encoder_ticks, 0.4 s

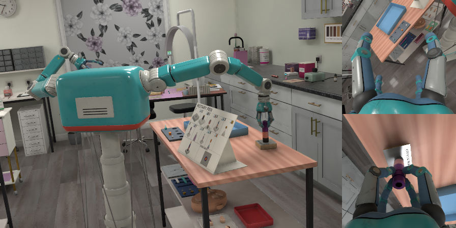R joints 34 106 -88 62 -43 55 78, 201 -796 122, 1 -1 -100, 63 78 0, 26, tips 0 -20 122, 19 0 122, 0 19 123, -20 0 122. L joints 50 63 -5 113 -62 89 -101, 389 222 434, 9 -76 -64, -96 -23 14, 126, tips 0 73 123, 73 0 123, 0 -73 123, -73 0 123. Torso joints 532. Base. Camera -1762 -783 658, 95 24 -22, 22 -97 -9
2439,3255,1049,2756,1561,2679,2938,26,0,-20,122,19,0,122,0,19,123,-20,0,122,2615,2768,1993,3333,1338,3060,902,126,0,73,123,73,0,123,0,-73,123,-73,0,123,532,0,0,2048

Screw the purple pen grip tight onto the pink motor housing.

2443,3256,1043,2757,1566,2677,3501,11,0,-14,120,13,0,120,0,11,120,-12,0,119,2614,2768,1993,3332,1339,3060,901,126,0,73,123,73,0,123,0,-73,123,-73,0,123,532,0,0,2048
